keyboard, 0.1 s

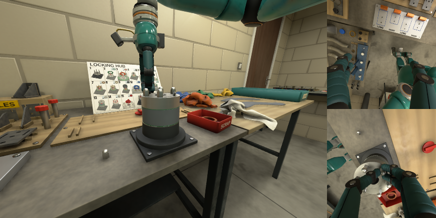R -43 20 312, 0 100 0, -18 0 98, 0, tips 0 -10 146, 12 8 146, -12 8 146. L -460 -243 -171, 0 100 0, 77 0 64, 126, tips 0 75 145, 12 -74 147, -12 -74 147. Base. Head -40 15. Camera 1019, 0 26 97, 100 0 0

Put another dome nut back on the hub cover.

R> a1 e12 x1
